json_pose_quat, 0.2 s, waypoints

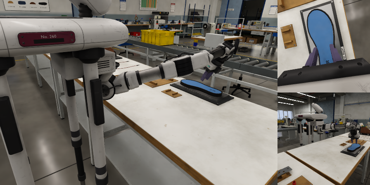R 880 -102 950, 0 44 -90, 100 -1 -1, 38. Base. Camera -129 -740 1320, 56 73 -39, 80 -60 2
{"arm": {"position": [0.880, -0.102, 0.950], "rotation": [0.163, -0.694, -0.683, -0.158], "gripper": 0.038}, "base": [0.000, 0.000, 0.000]}

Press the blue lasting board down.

{"arm": {"position": [0.879, -0.096, 0.923], "rotation": [0.159, -0.700, -0.677, -0.164], "gripper": 0.028}, "base": [-0.001, 0.000, 0.000]}
